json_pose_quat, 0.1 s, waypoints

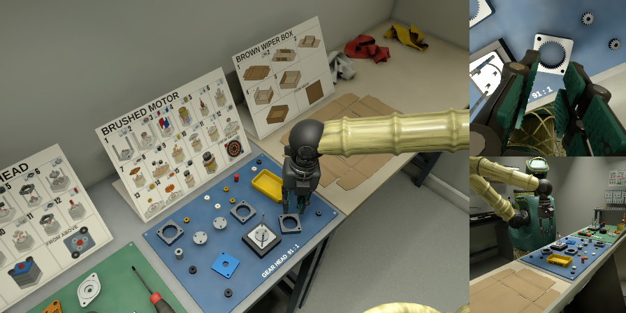R 546 -218 118, 1 1 -100, -43 -90 -1, 26. Camera 113 147 890, 61 -28 -74, -40 -92 1
{"arm": {"position": [0.546, -0.218, 0.118], "rotation": [0.007, -0.975, 0.221, -0.002], "gripper": 0.026}}

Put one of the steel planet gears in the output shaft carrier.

{"arm": {"position": [0.550, -0.236, 0.106], "rotation": [0.002, -0.972, 0.233, -0.003]}}
